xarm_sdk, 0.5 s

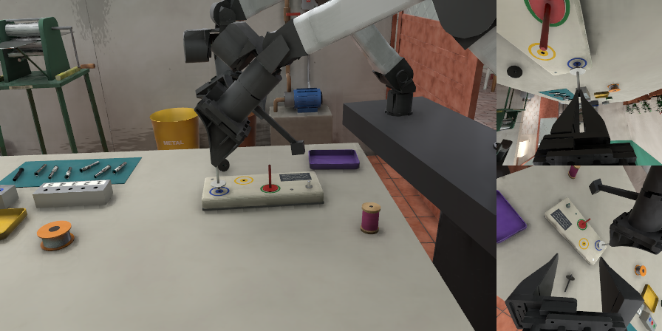R 475 -139 145, -1 62 -78, 78 49 38, 75. L 554 -18 90, 66 -20 -72, 29 96 0, 4. Camera 580 698 388, -11 -91 -40, -99 14 -5
right.set_servo_cartesian([475.0, -139.0, 145.0, 154.4, -29.5, 135.5])
right.set_gripper_position(850)
left.set_servo_cartesian([553.8, -18.2, 90.0, -179.9, 44.0, 163.3])
left.set_gripper_position(40)

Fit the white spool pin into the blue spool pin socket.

right.set_servo_cartesian([475.0, -138.9, 145.0, 154.4, -29.5, 135.6])
left.set_servo_cartesian([554.0, -18.2, 82.4, -180.0, 43.5, 163.2])
left.set_gripper_position(0)
